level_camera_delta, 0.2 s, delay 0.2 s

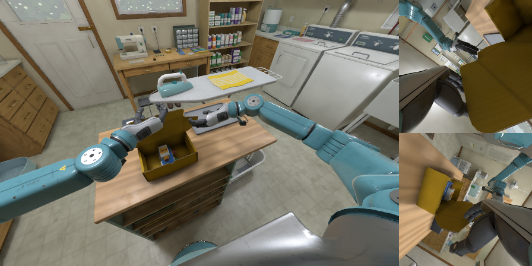R -3 370 455, -69 37 62, -67 0 -74, 70, tips 15 4 124, 21 89 125, 4 89 125. L -169 271 376, -23 -5 97, -97 2 -23, 41, tips 15 -19 125, 20 -74 126, 4 -74 125. Base. Head -20 46. Camera 557, 0 72 70, 100 0 0

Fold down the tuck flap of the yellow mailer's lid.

R500501501500500500501t500500500i500500500m500500500 L498513503499499502499t501500500i505501500m500501500
